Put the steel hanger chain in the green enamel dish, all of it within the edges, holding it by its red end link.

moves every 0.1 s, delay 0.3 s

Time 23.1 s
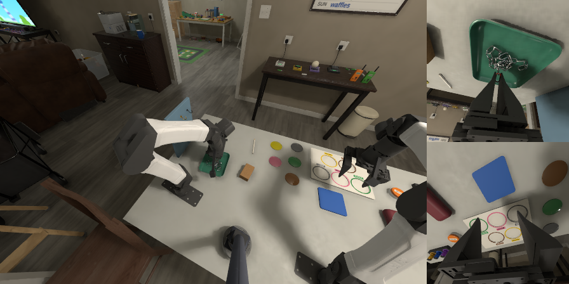C549 R633633316500600500413500550075 L500655356510594533404500529010

L499486499
L500476499
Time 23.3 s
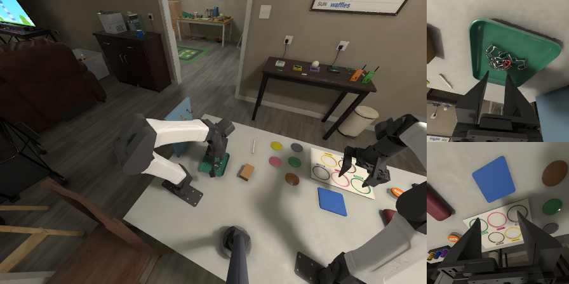C549 R633633316500600500413500550075 L500655356510594533404500529036

L500464499
L499455499
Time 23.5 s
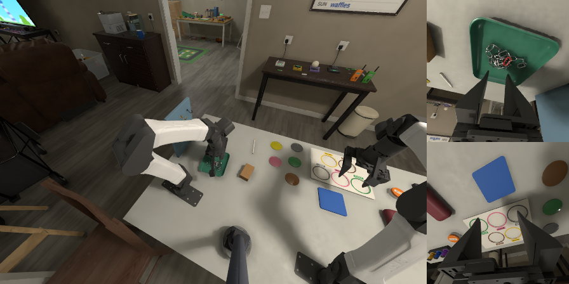C549 R633633316500600500413500550075 L500653356510594533404500529036

L498451499
L499452500
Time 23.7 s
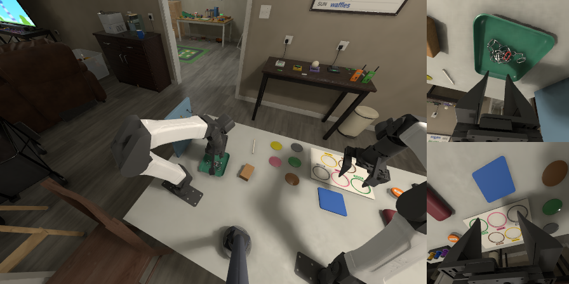C549 R633633316500600500413500550075 L500648356510594533404500529036

L499458499
L499465499
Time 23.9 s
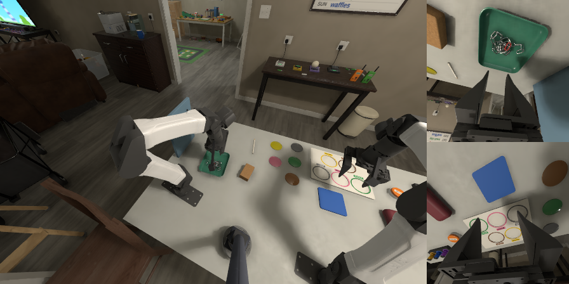C549 R633633316500600500413500550075 L500640356510594533404500529036

L499475499
L500482500
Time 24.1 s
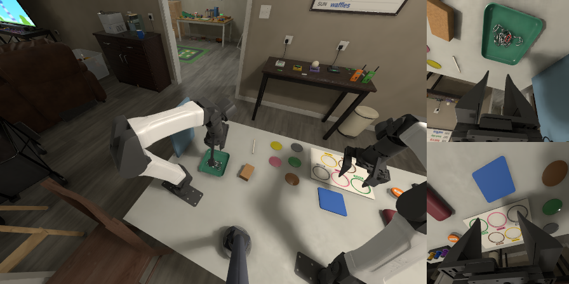C549 R633633316500600500413500550075 L500631356510594533404500529036

L500490500
hold
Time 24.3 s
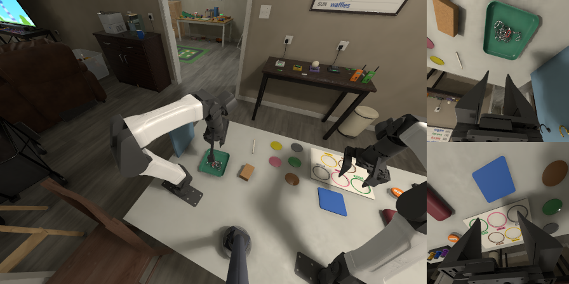C549 R633633316500600500413500550075 L500625355510594533404500529036

hold
L500500500
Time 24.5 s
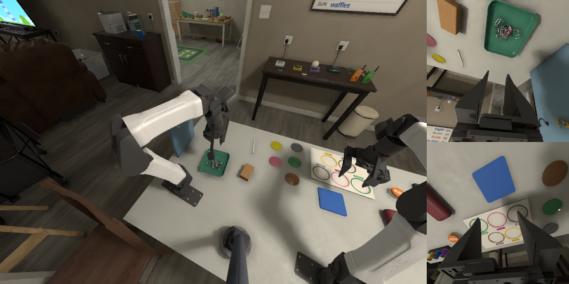C549 R633633316500600500413500550075 L499622355510594533404500529036

hold
hold
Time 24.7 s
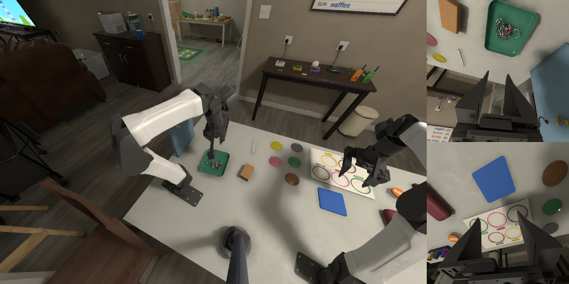C549 R633633316500600500413500550075 L500621356510594533404500529036

hold
hold
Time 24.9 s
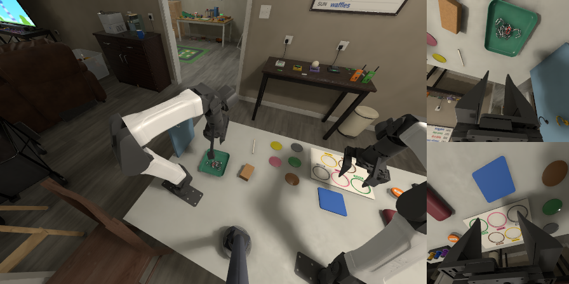C549 R633633316500600500413500550075 L500621356510594533404500529036

hold
hold
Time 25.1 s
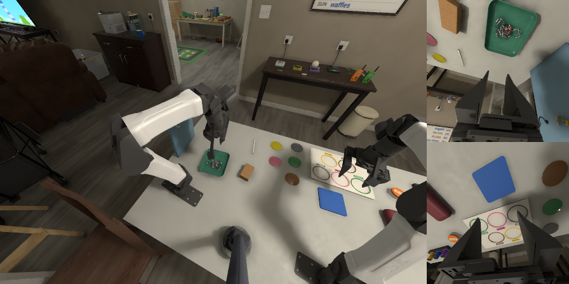C549 R633633316500600500413500550075 L500621356510594533404500529036

hold
hold
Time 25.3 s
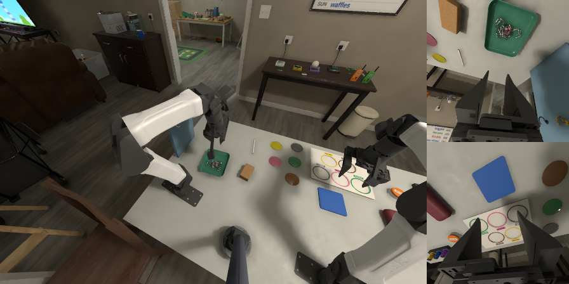C549 R633633316500600500413500550075 L500621356510594533404500529036

done
